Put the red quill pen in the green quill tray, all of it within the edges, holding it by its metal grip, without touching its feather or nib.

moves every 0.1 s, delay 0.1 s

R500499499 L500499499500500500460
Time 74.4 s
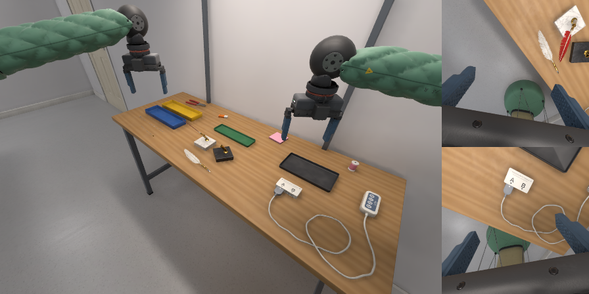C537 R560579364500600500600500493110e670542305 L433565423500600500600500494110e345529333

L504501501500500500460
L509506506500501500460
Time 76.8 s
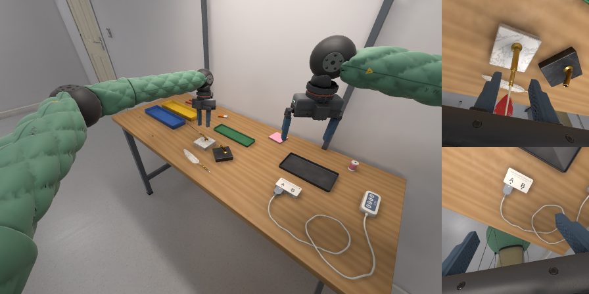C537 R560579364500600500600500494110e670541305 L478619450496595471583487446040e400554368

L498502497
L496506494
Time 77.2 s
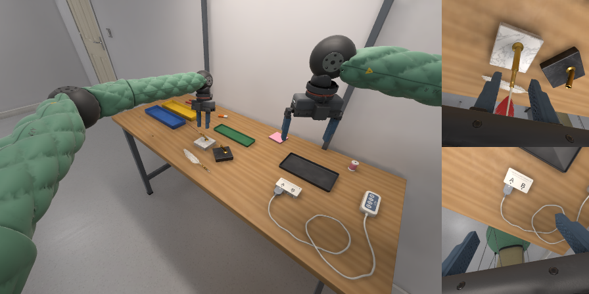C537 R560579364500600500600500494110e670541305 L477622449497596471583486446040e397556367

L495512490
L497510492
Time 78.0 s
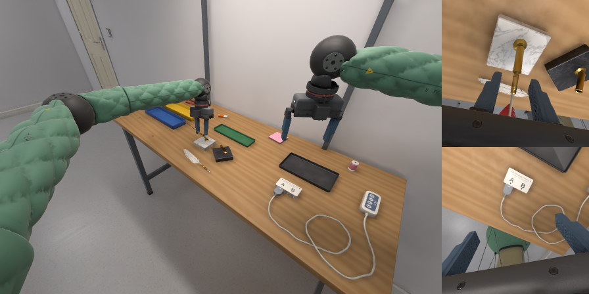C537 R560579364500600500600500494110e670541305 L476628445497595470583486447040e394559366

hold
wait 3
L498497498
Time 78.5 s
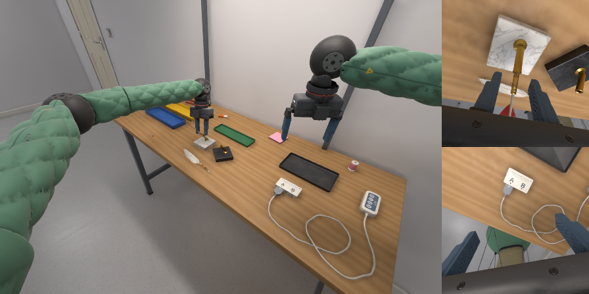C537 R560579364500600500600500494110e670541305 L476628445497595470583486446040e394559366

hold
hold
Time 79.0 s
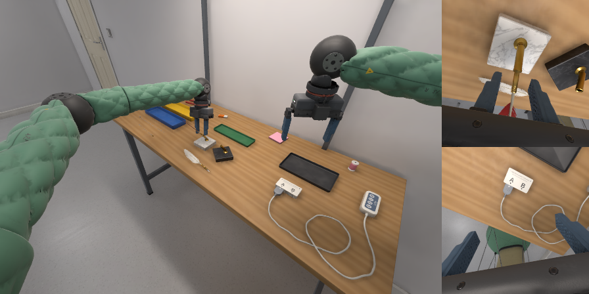C537 R560579364500600500600500494110e670541305 L476627445497595470583486446040e394559366

L499498498
hold
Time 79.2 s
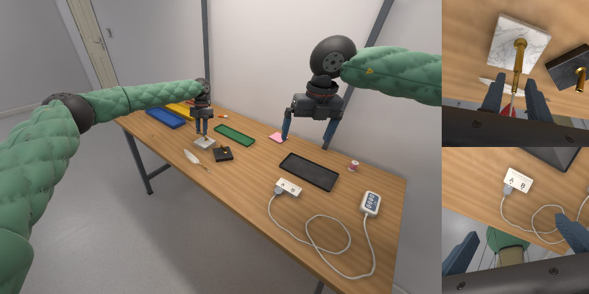C537 R560579364500600500600500494110e670541305 L476627445497595470583486447009e393559366

hold
L499499499
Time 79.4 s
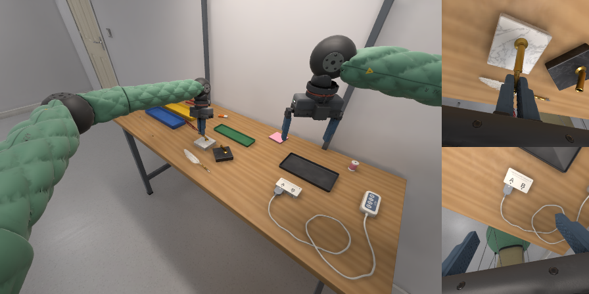C537 R560579364500600500600500494110e670541305 L476627445497595470583486447007e393559366

hold
L498497498
L497494496
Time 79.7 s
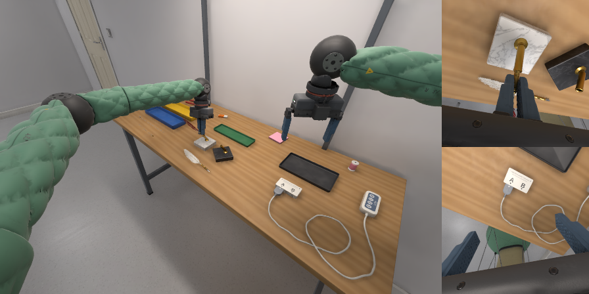C537 R560579364500600500600500494110e670541305 L476627445497595470583486446007e393559366

L495490494e502497501
Re497501504 L493488493
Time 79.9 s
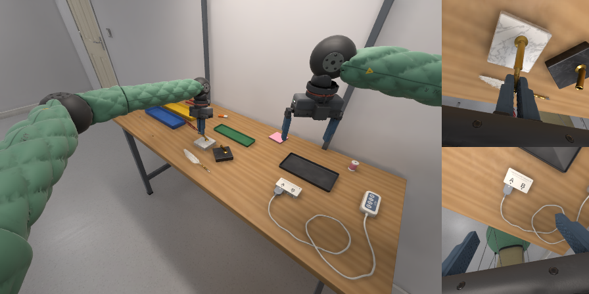C537 R560578364500600500600500494110e670541305 L475625444497596471583486447007e392556365

L493487492
L492485491
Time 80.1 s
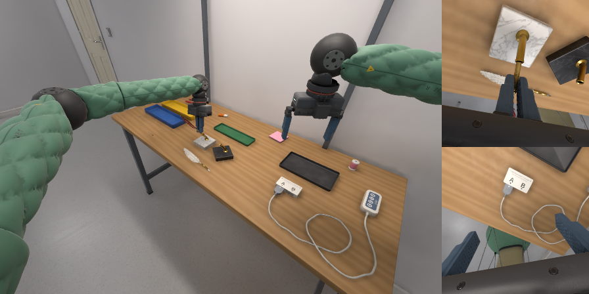C537 R560578364500600500600500494110e670541305 L474623442497596471583486446007e390555365

L490485490499500500500
L491481490
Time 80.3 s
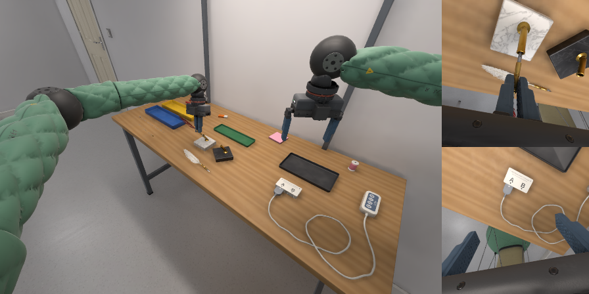C537 R560579364500600500600500494110e670541305 L471620441497595470583486446007e387553364

L494482492500499500500
L498485497502497500500
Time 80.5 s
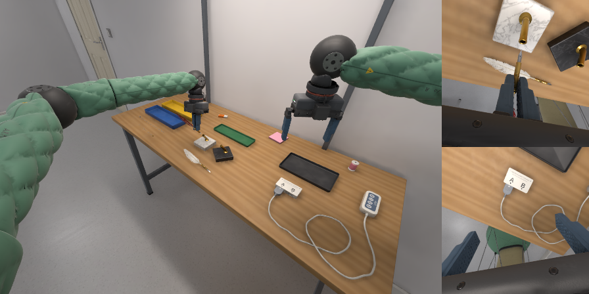C537 R560579364500600500600500494110e670541305 L470616439497595470584486447007e385552363

L506489506505493501500
L513492513507490502500
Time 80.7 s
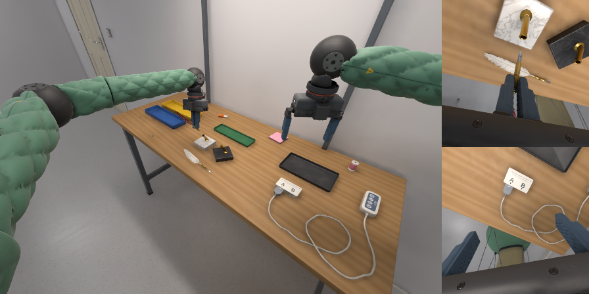C537 R560579364500600500600500494110e670541305 L472614440498596473586488451007e385551363

L516496516509487503500
L515498517511485503500
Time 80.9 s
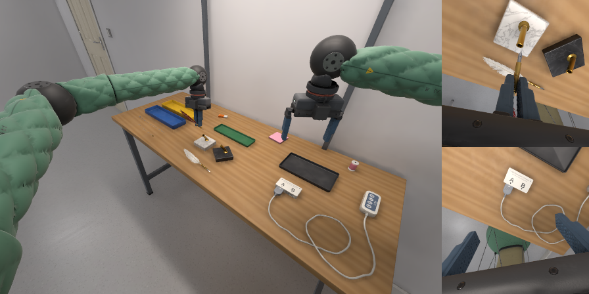C537 R560579364500600500600500494110e670541305 L475613444498598479591493458007e388550364

L514500516512484503500
L513501515512484503500
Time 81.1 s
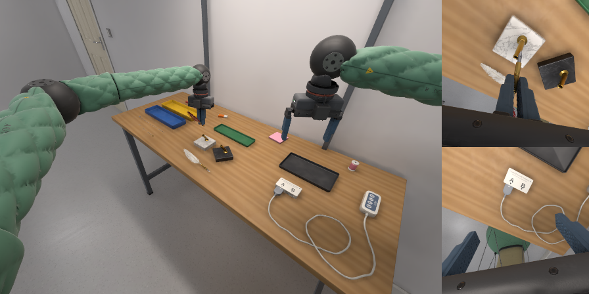C537 R560579364500600500600500494110e670541305 L478614447497599487595498469007e389549365

L514502515511484503500
L514503515511484503500e521498507
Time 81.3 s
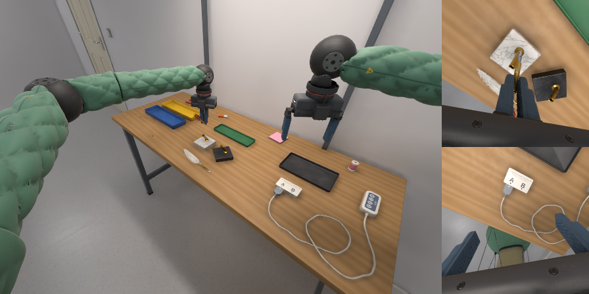C537 R560579364500600500600500494110e670541305 L482614451496600495598503481007e392548366

L514503515512485503500
L514502515512485503500
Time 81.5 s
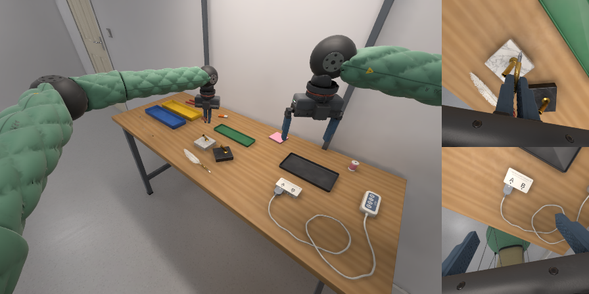C537 R560579364500600500600500494110e670541305 L485615454494600503600506493007e395547366

L514503515511485503500
L514504515511484503500
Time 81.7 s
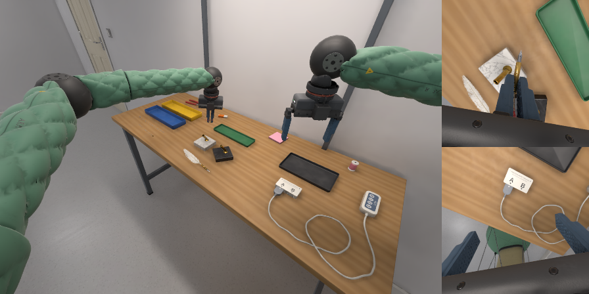C537 R560579364500600500600500494110e670541305 L488616458491599510600508505007e399546368

L513504514512484503500
L513504514512484503500
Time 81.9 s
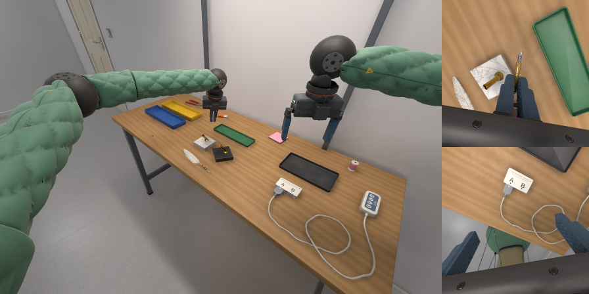C537 R560579364500600500600500494110e670541305 L491618461487598517598510517007e403546369

L513505515512484503500e532504508
L514505515512484503500e535504508
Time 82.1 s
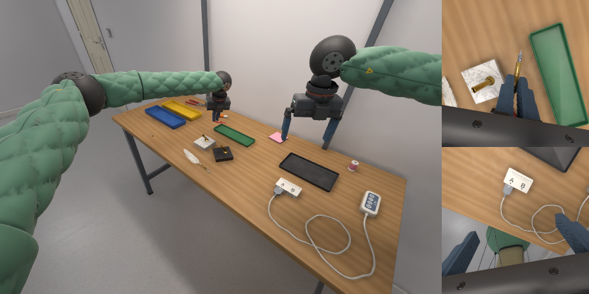C537 R560579364500600500600500494110e670541305 L494619465483596523595510530007e408546370

L513506514511485503500e535506507
L513506514511485503500
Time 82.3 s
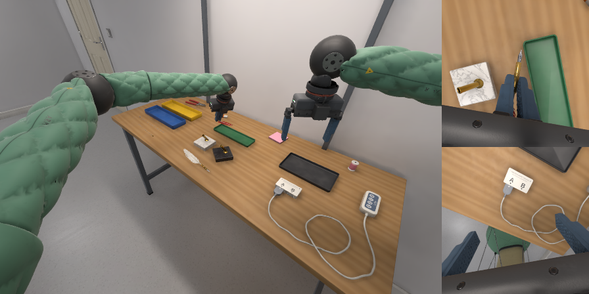C537 R560579364500600500600500494110e670541305 L497621468478593528591509541007e413546371

L513508513512484503500
L513508513512484503500
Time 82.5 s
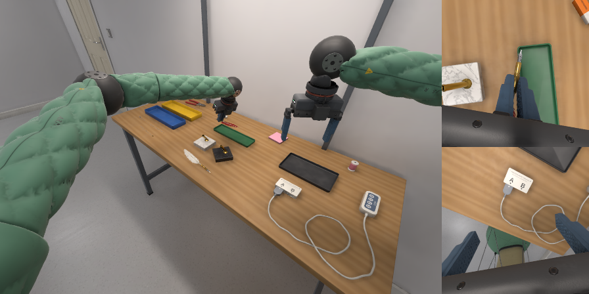C537 R560579364500600500600500494110e669541305 L500623471472590533585507553007e420547372

L513509514511485503500
L513511514510486503500
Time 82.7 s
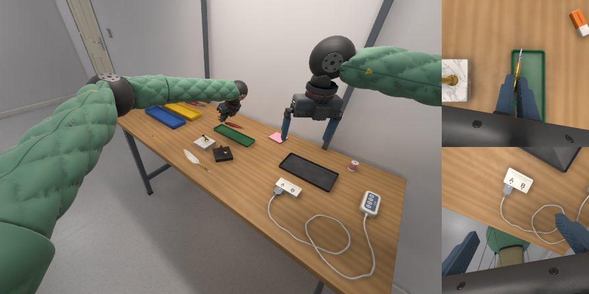C537 R560579364500600500600500494110e669541305 L503625474466587537578504562007e427549373

L511514511509488502500
L508514508506492502500
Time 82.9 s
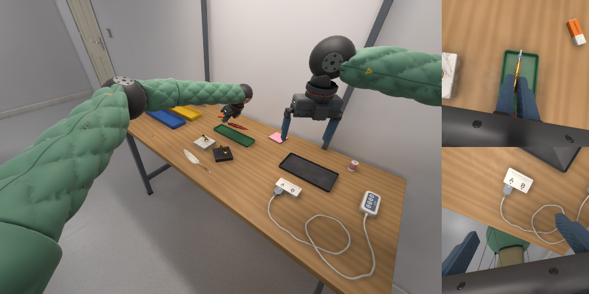C537 R560579364500600500600500494110e669541305 L506628477461584539572501570007e434552373

L504510505503497501500e526515501
L501506501e519512501
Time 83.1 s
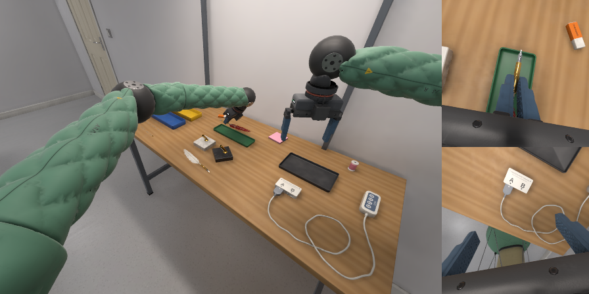C537 R560579363500600500600500494110e669541305 L507631478459582539569500572007e438554373

L499502499e512510500
Le513511501
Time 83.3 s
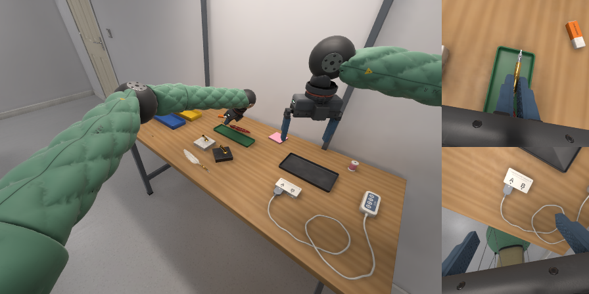C537 R560579363500600500600500494110e669541305 L507632479459582540570500572007e438554373

hold
hold
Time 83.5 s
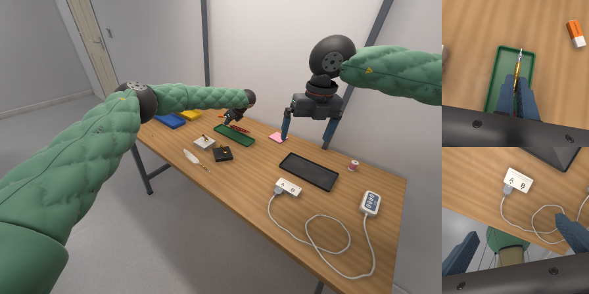C537 R560579363500600500600500493110e669541305 L507632479459582540570500572007e438554373

L499502499501499500500
L498506499
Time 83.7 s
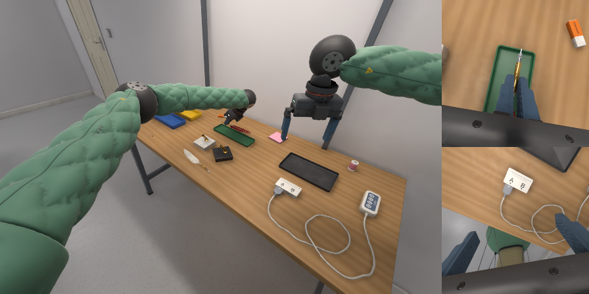C537 R560579363500600500600500494110e669541305 L507632479459582540569500572007e438554373

L498512499502500502500
L498516499503500503500
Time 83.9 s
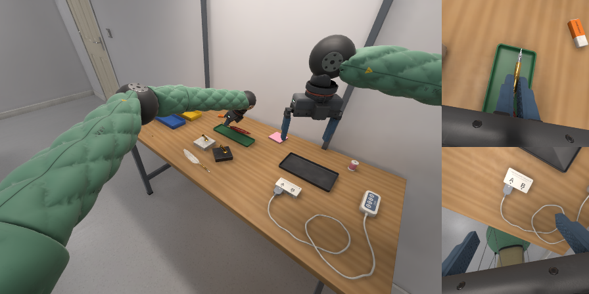C537 R560579364500600500600500494110e669541305 L507636479457581541569500572007e439556373

L499516499
L499513499501500501500
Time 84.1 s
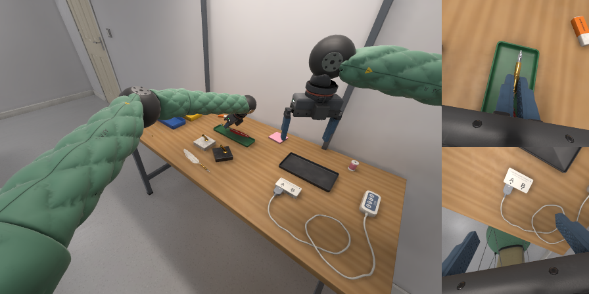C537 R560579364500600500600500494110e669541305 L507639479456580542569500572007e440558373

L499509498501500501500e517513500
L500506498
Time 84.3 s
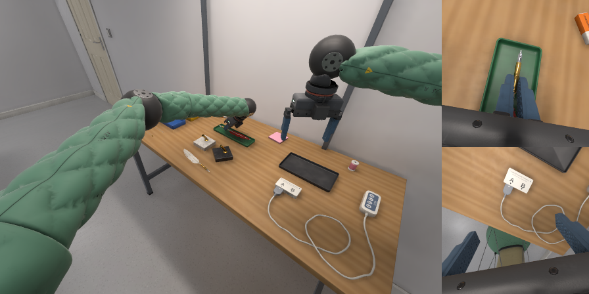C537 R560579363500600500600500494110e669541305 L507642479456579542569500572007e441559373

L500502499
L499502498
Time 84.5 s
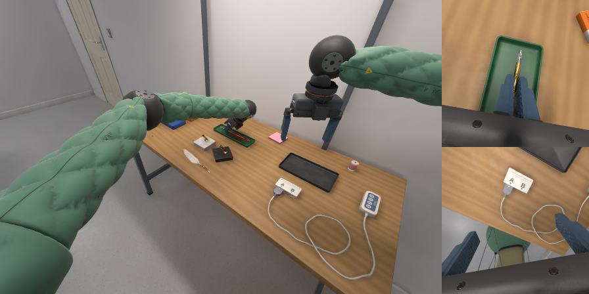C537 R560579363500600500600500494110e669541305 L507643479456579543569500572007e441560373

hold
hold
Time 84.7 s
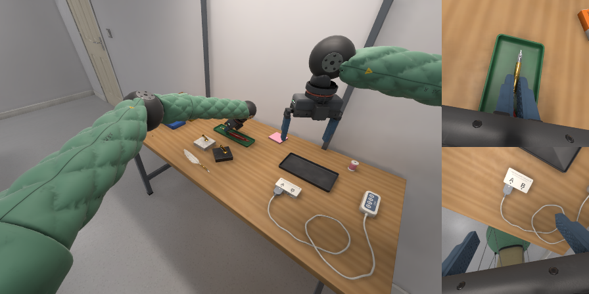C537 R560579363500600500600500494110e669541305 L507643479456579543569500572007e441560373

L499498499
hold
L499498499500500500513
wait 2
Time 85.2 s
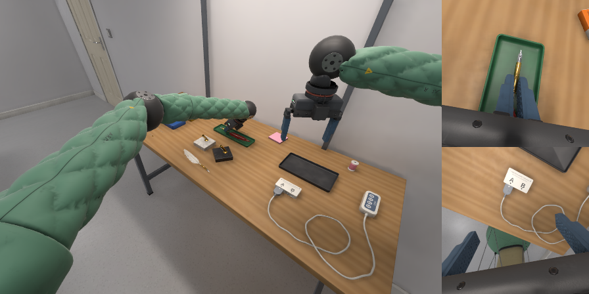C537 R560579363500600500600500494110e669541305 L507643479456579543569500572007e441560373

hold
hold
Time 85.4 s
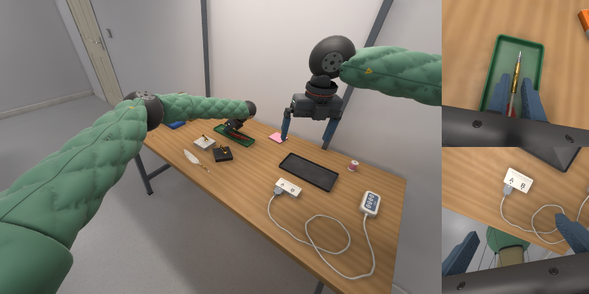C537 R560579363500600500600500494110e669541305 L507643479456579543569500572020e441560373

L499495499
L499491499
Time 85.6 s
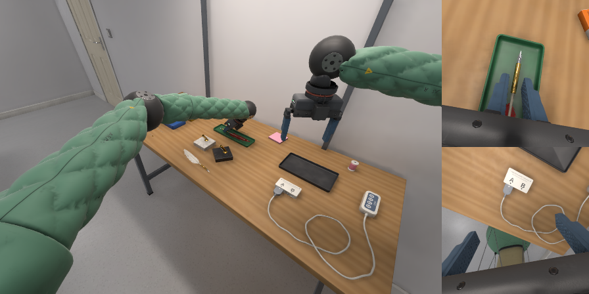C537 R560579363500600500600500494110e669541305 L507643479455579543569500572020e441560373

L499484499
L499476498
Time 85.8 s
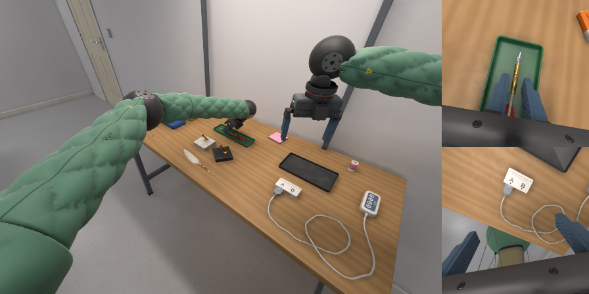C537 R560579363500600500600500494110e669541305 L507641479455579543569500572020e441558373

Re499503502 L499463498e506488500
L499455499e506481499
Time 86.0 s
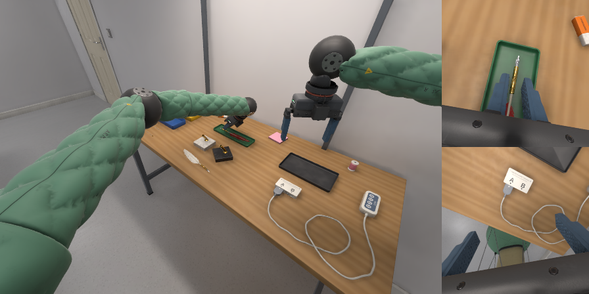C537 R560579363500600500600500494110e669541305 L507636478456579543569500572020e439554373

L499454499
L499461499
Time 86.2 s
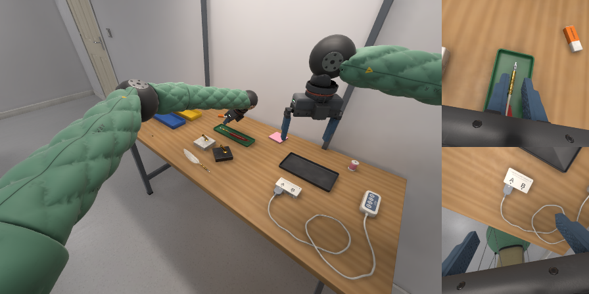C537 R560578363500600500600500494110e669540305 L507625479456579543569500572020e438548373

L498473499
L499483499
